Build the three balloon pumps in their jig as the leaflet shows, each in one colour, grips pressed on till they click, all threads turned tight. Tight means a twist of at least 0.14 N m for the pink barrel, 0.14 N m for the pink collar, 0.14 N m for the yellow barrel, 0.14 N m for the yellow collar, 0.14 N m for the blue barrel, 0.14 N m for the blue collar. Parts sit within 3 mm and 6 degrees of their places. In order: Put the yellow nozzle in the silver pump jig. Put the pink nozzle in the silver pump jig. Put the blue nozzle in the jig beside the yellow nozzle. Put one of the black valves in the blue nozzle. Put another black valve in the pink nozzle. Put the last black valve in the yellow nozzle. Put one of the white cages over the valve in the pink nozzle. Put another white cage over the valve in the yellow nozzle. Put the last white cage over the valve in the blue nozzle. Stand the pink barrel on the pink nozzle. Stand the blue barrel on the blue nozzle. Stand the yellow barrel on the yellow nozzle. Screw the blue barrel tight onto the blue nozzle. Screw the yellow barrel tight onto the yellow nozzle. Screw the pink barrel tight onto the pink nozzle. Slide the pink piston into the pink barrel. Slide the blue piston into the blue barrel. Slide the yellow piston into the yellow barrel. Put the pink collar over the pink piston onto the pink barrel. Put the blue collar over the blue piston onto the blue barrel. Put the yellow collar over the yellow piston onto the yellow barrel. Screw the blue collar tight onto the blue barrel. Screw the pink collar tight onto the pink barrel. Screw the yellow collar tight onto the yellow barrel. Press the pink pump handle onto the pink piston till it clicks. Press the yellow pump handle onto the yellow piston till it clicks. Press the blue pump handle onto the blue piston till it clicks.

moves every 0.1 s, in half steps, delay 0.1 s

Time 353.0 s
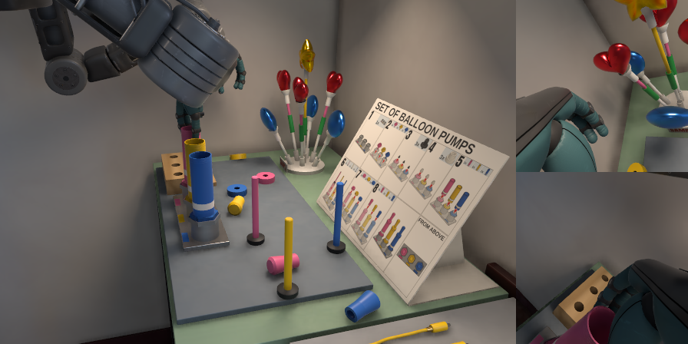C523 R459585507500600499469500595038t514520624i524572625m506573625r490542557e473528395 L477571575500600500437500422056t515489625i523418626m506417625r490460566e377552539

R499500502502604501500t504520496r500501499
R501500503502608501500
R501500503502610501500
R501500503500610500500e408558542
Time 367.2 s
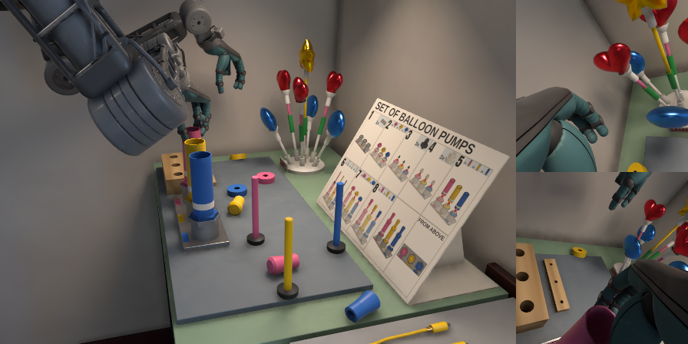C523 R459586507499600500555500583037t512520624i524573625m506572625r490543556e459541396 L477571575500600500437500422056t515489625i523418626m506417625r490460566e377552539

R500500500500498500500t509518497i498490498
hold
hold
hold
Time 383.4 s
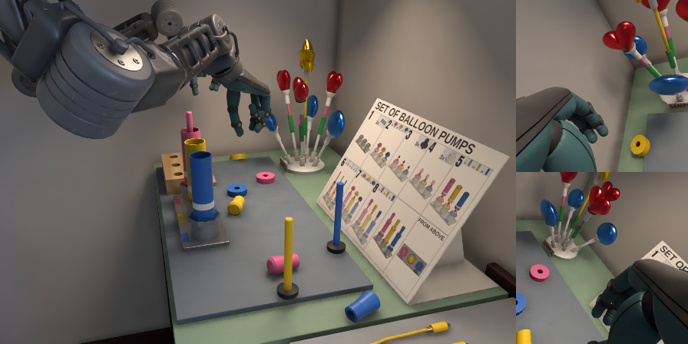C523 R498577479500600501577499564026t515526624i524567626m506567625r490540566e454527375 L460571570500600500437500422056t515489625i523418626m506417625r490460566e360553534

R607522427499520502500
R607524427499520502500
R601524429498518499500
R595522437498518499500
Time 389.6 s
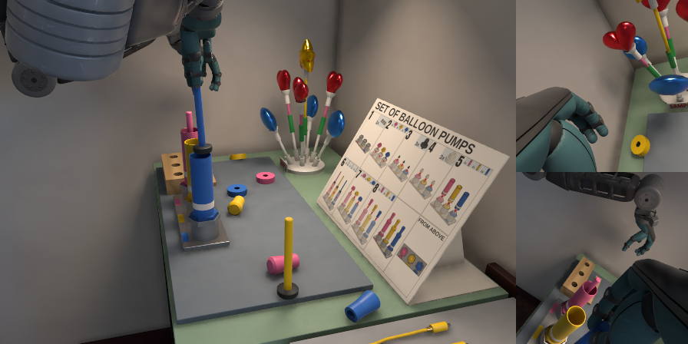C523 R469546464500600499475501597004t515535624i524553626m506556625r490542556e457508356 L460571570500600500437500422056t515489625i523418626m506417625r490460566e360552534

R501512498503500504500
R500512500
R500512500503500504500
R500510500
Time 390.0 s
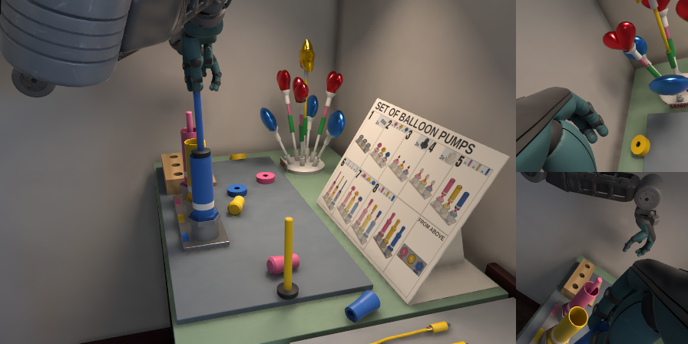C523 R469548464498600501475499597004t515535624i524553626m506556625r490542556e456509355 L460571570500600500437500422056t515489625i523418626m506417625r490460566e360552534

R500506500501500503500t500513496i498493498r500501500
R500502500
hold
hold
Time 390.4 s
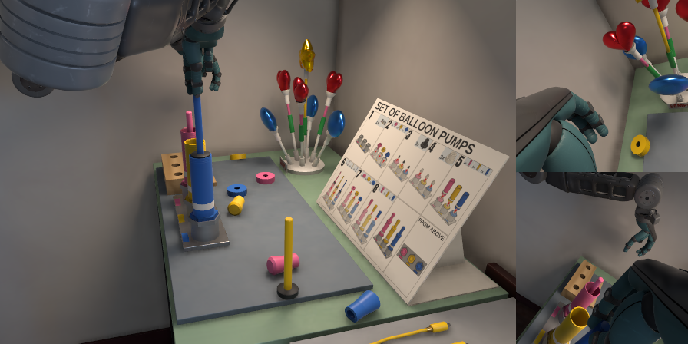C523 R469549464496600502475498597004t515535624i524553626m506556625r490543556e456510355 L460571570500600500437500422056t515489625i523418626m506417625r490460566e360552534

R500520500
R500542500
R500558500
R500560500e493512501
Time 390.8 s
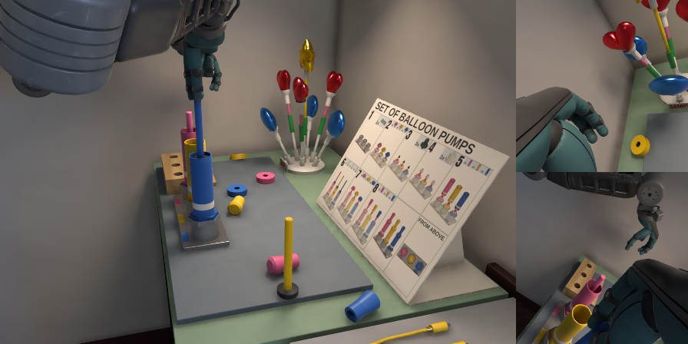C523 R469553464496600502475498597004t514535624i524553626m506556625r490543556e455511355 L460571570500600500437500422056t515489625i523418626m506417625r490460566e360552534

R500556500
R500552500
R499546502
R500542500
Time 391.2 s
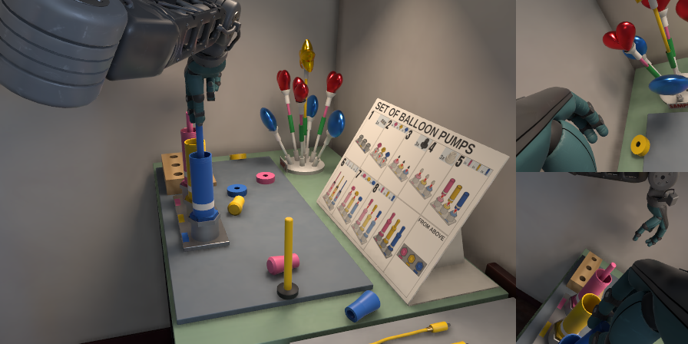C523 R469566464496600501475498597004t514535624i524553626m506556625r490543556e453515356 L460571570500600500437500422056t515489625i523418626m506417625r490460566e360552534

R500532500
R501528498
R500522500
R500516500
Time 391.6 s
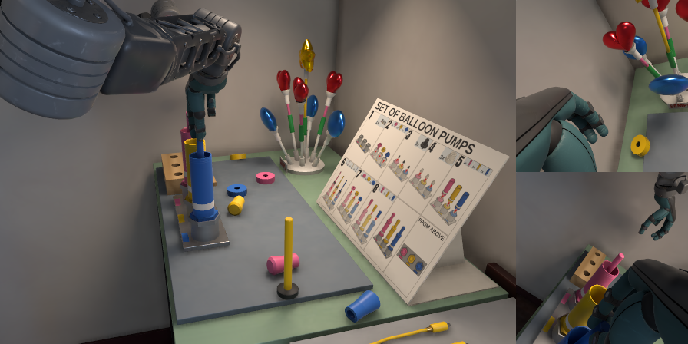C523 R469572464496600501475498597004t514535624i524553626m506556625r490543556e452516356 L460571570500600500437500422056t515489625i523418626m506417625r490460566e360552534

R500508500
hold
hold
hold
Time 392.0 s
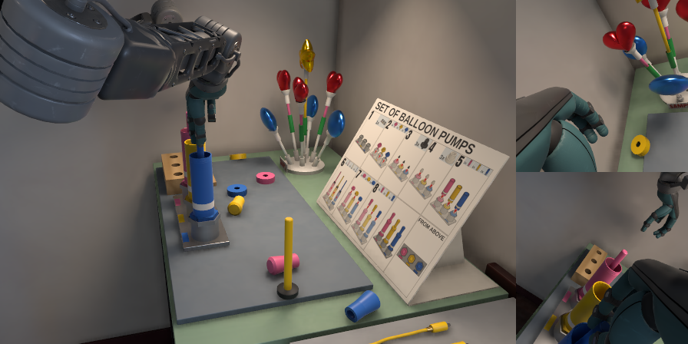C523 R469574464496600501475498597006t515534624i524553626m506557625r490543556e452517356 L460571570500600500437500422056t515489625i523418626m506417625r490460566e360552534

Rt500507498i499497499m500496498
Rt501500500i500499500m500499500
Rt500498500i500502500m500502500
Rt500496500i500504500m500504500
Rt500490500i499515499m500511500r500499502
Ri499517499m500511500r500499505
Rt500496500i500510499m500506500r500499505
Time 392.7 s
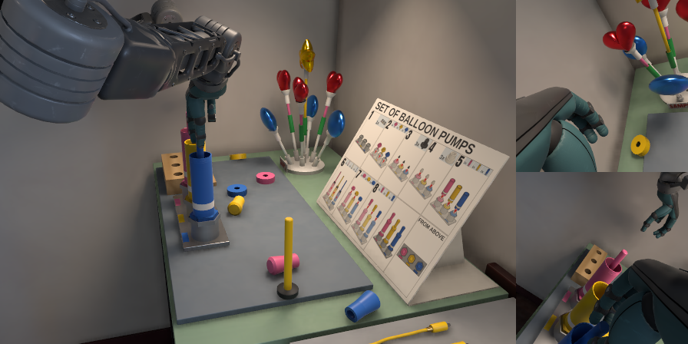C523 R469574464497600501475498597025t515526624i523565626m506566625r490542558e452517356 L460571570500600500437500422056t515489625i523418626m506417625r490460566e360552534

Rr500499506
Ri501499500r500499505
Ri500499500r500499504
R503488499i500499500
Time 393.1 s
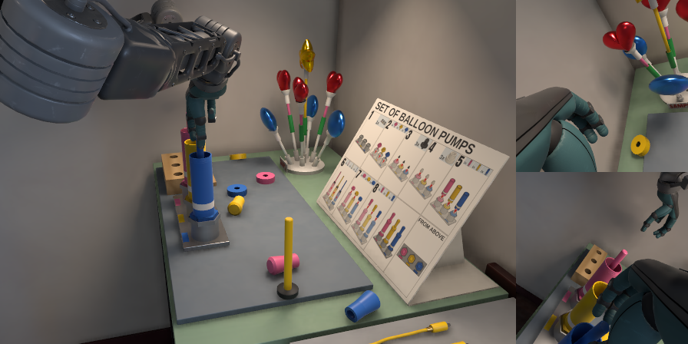C523 R469574464497600501475498597027t515525624i524568625m506568625r490541565e452517356 L460571570500600500437500422056t515489625i523418626m506417625r490460566e360552534

R504466497500502500500
R519460478500512500500
R544478450500526500500
R566504423498538499500
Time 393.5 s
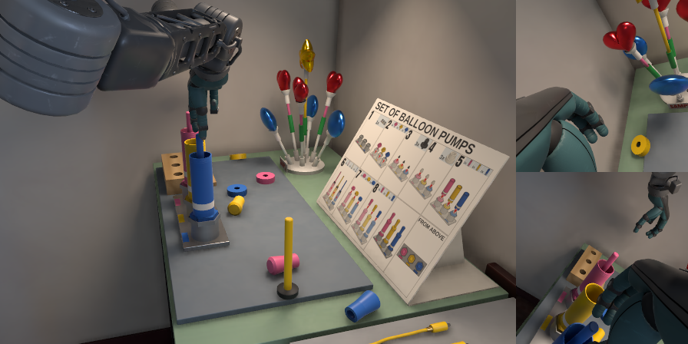C523 R472568461497600502481498598027t515526624i524568625m506568625r490541566e452515354 L460571570500600500437500422056t515489625i523418626m506417625r490460566e360552534

R577518411498546499500
R580522408498548499500
R584524405498550499500
R584524405498550499500
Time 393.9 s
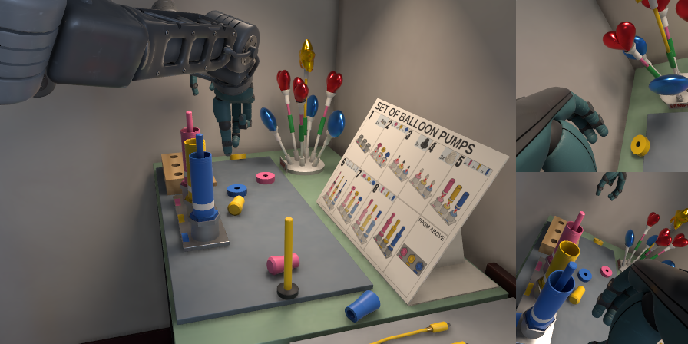C523 R489572440498600501517499599027t515526624i524567625m506568625r490541566e444508340 L460571570500600500437500422056t515489625i523418626m506417625r490460566e360552534

R584522405498550499500e477470464
R580522410498546499500
R574522416498544499500
R558532435498534499500
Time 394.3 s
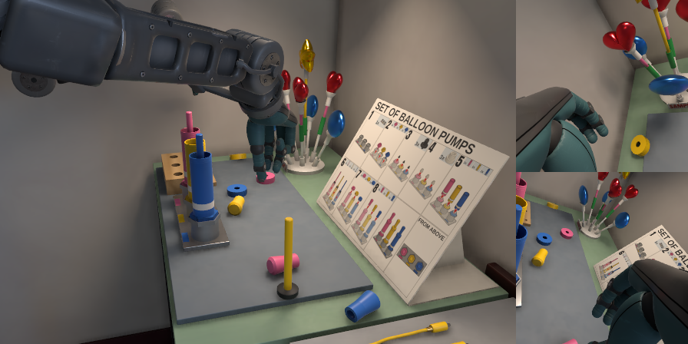C523 R506577422498600500548500588027t515526624i524567625m506568625r490541566e440503334 L460571570500600500437500422056t515489625i523418626m506417625r490460566e360552534

R539546457498524499500
R520552477500512500500
R506548492
R501534498
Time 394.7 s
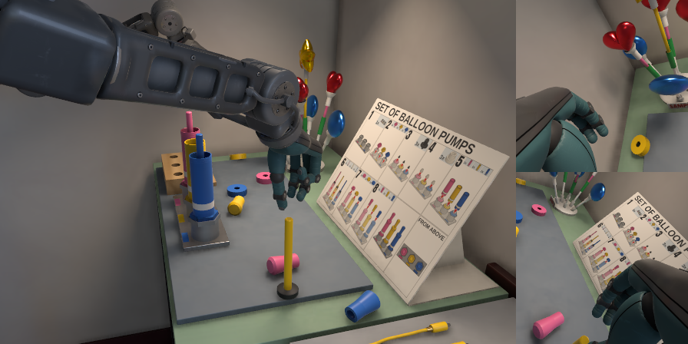C523 R511585415498600501558500582027t514526624i524567625m506568625r490541566e440505335 L460571570500600500437500422056t515489625i523418626m506417625r490460566e360552534

hold
R500504500
hold
hold
R499514502499502497500
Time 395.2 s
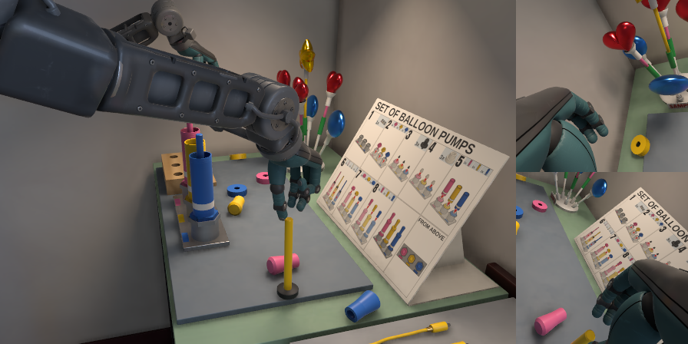C523 R511588415499600500558500582027t514526624i524567625m506568625r490541566e440507336 L460571570500600500437500422056t515489625i523418626m506417625r490460566e360552534

R499526502497502496500
R498534504
R500530500498500499500
R501524498
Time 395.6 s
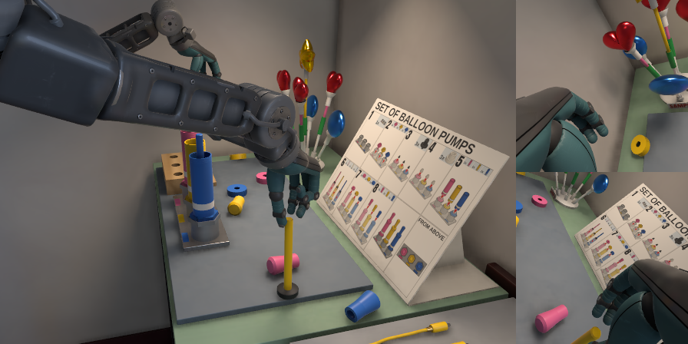C523 R511592416500600499558501581027t514526624i524567625m506568625r490541566e440509337 L460571570500600500437500422056t515489625i523418626m506417625r490460566e360552534

R500518500
R500510500
hold
hold
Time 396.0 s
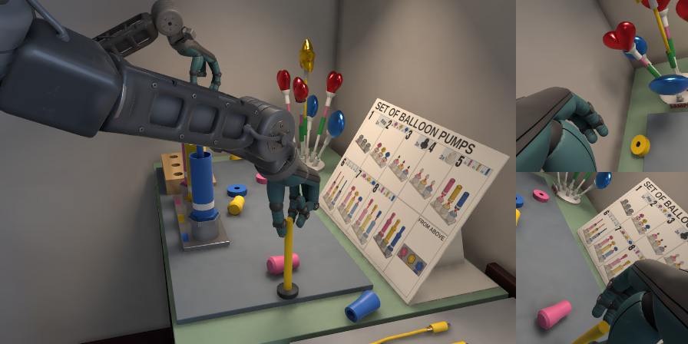C523 R511596416500600499558501581027t514526624i524567625m506568625r490541566e440511339 L460571570500600500437500422056t515489625i523418626m506417625r490460566e360552534

Rt501505500i500496500m500495500
hold
Rt500505500i500496500m500495500
Rt500504500i500495500m500495500
Rt500504500m500495500
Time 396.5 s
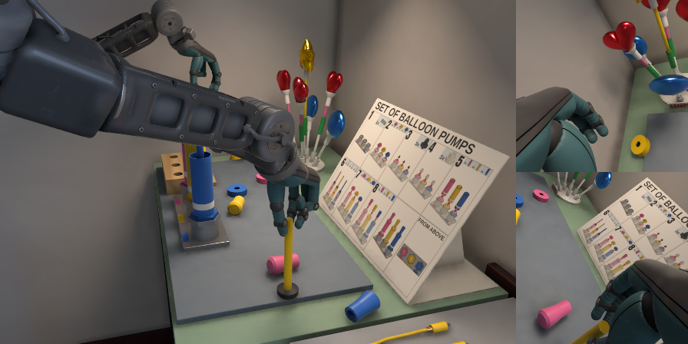C523 R511596415500600499558501581017t515531624i524563625m506562625r490541566e440511339 L460571570500600500437500422056t515489625i523418626m506417625r490460566e360552534

Rt500504500i500495500m500495500
Rt500505500i500495500m500494500
Rt500505500i500495500m500494500
Rt500500499i500495500m500499500
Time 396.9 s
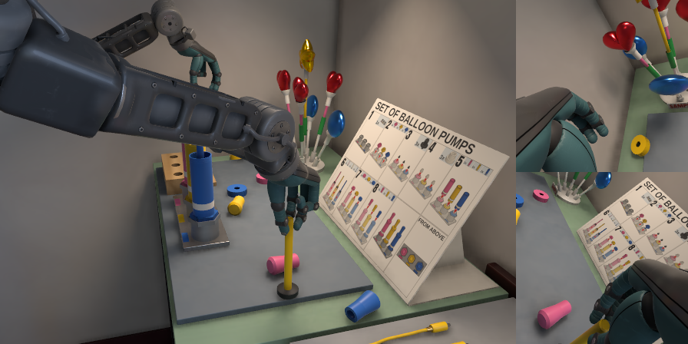C523 R511596415500600499558501581008t515534625i524558626m506557626r490541566e440511338 L460571570500600500437500422056t515489625i523418626m506417625r490460566e360552534

Rt500506498i499498499m500497498
Rt501513496i499497498m500495497r500500498
Rt502518494i498496497m499493496r500500497
R500496500t501516495i499494498
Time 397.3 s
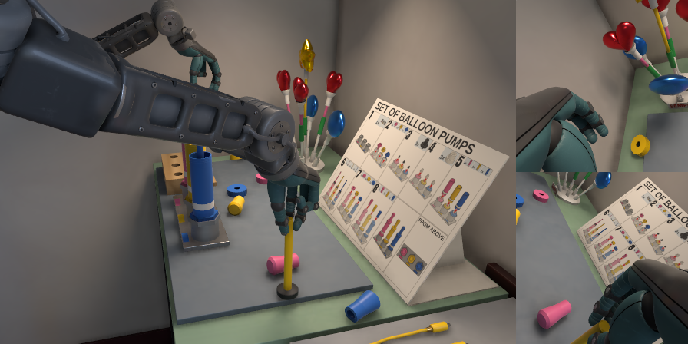C523 R511596415500600499558501581006t515535624i524556625m507556626r490541565e440511338 L460571570500600500437500422056t515489625i523418626m506417625r490460566e360552534

R500480500t501514495r500500497
R502460501r500500497
R503432499i498493497
R502410501i498492497r500500497
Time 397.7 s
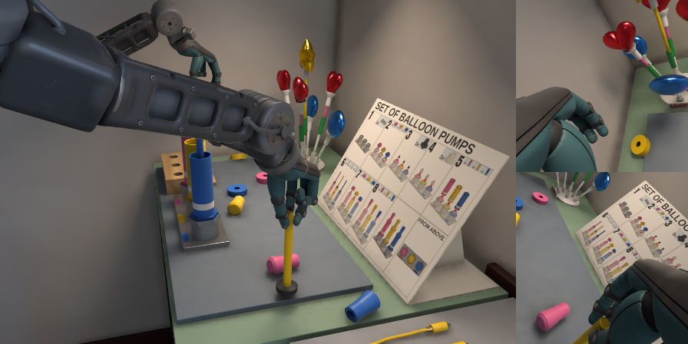C523 R511593416500600499558501581004t516537624i525557626m505555625r490541561e440509337 L460571570500600500437500422056t515489625i523418626m506417625r490460566e360552534

R500388500
R500376500
R500368500t500512496r500501498
R500368500e501446480
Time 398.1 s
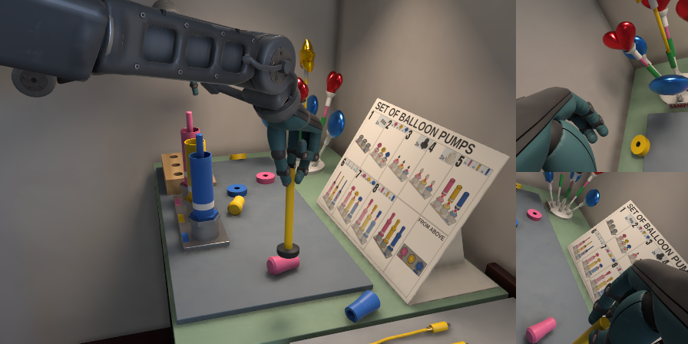C523 R511571416500600499558501581004t516537624i525557625m505555625r490541558e439501332 L460571570500600500437500422056t515489625i523418626m506417625r490460566e360552534

R499368502
R497368505r500501499
R484378523500496500500
R469392545500494500500
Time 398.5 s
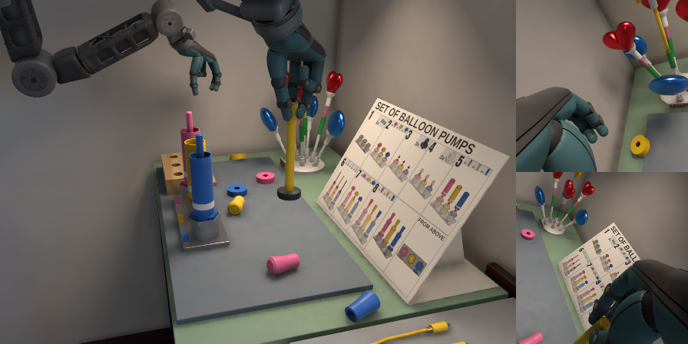C523 R511544416500600499558500581004t515537624i525557625m505555625r490542557e439491329 L460571570500600500437500422056t515489625i523418626m506417625r490460566e360552534

R448424575499490502500
R436458596499486502500
R428484607500484500500
R425496608500484500500
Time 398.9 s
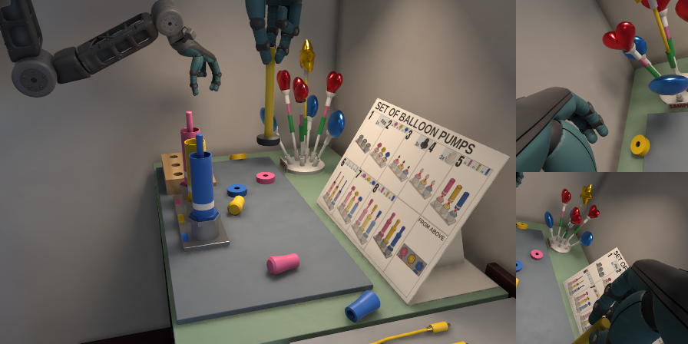C523 R500527433500600499552501586004t515537624i525557625m505555625r490542556e447493335 L460571570500600500437500422056t515489625i523418626m506417625r490460566e360552534

R424500610500484500500e552534563
R424500610500484500500
R424500610502484501500
R425500608502484501500
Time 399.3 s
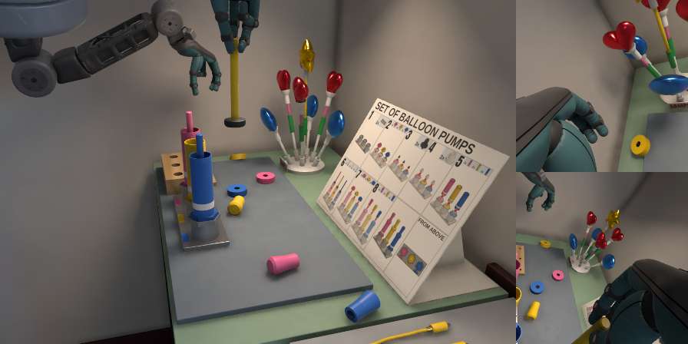C523 R487527452501600498543501590004t515537624i525557625m505555625r490542556e455499346 L460571570500600500437500422056t515489625i523418626m506417625r490460566e360552534

R424500610500484500500
R426504606501484498500i497491497r499501500
R434522595503486499500
R448544575502490501500
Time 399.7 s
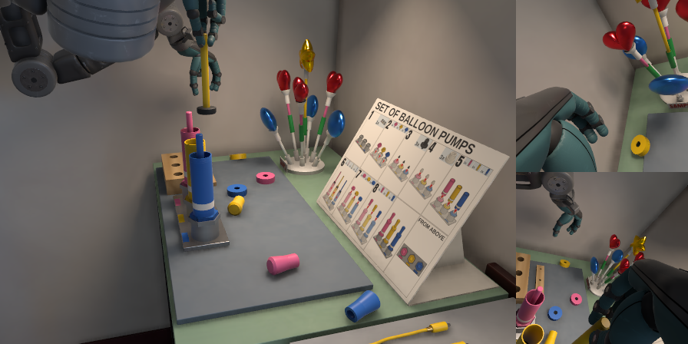C523 R470528477501600499531501595004t515537624i524557625m505555625r490543556e465507370 L460571570500600500437500422056t515489625i523418626m506417625r490460566e360552534

R469562545500494500500e498528537
R486568520500496500500e489524508
R498560504
R500548500
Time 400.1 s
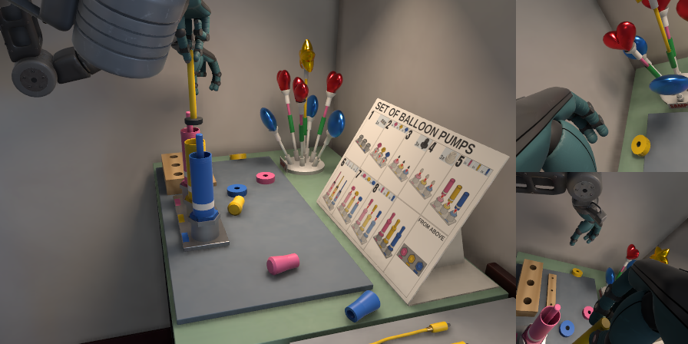C523 R464539485501600499528501596004t515537624i524557626m505555625r489543556e464511375 L460571570500600500437500422056t515489625i523418626m506417625r490460566e360552534

R500526500
hold
hold
hold
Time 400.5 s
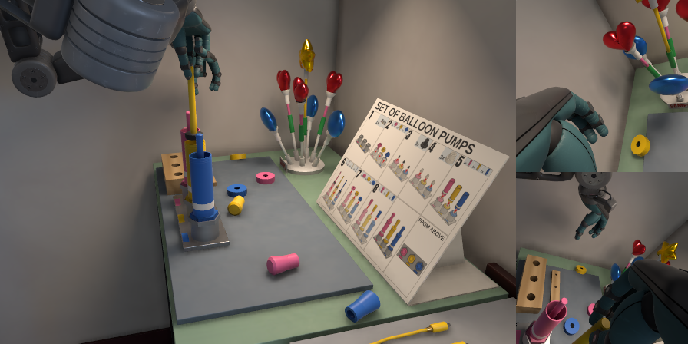C523 R464545485501600499527501596004t515537624i524557626m505555625r489543556e463514374 L460571570500600500437500422056t515489625i523418626m506417625r490460566e360552534

R500500500
R501504498502500501500
R501508498
R501512498504500500500
R500512500
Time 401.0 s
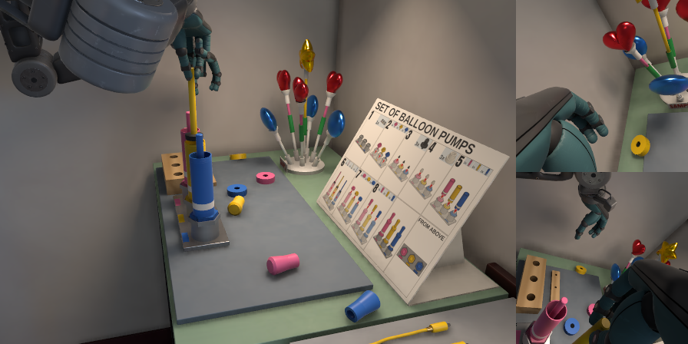C523 R464546485500600500527500596004t515537624i524557626m505555625r489543556e462515372 L460571570500600500437500422056t515489625i523418626m506417625r490460566e360552534

R499512497504500502500i498491496m501495498
R501512498504500502500
R501512498
R501514498502500501500
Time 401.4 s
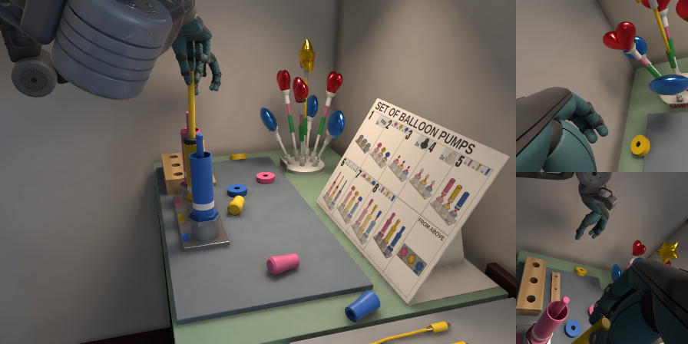C523 R464548485500600503527498596004t515537624i524557625m506555625r489543556e461516371 L460571570500600500437500422056t515489625i523418626m506417625r490460566e360552534

hold
hold
R500500500
hold
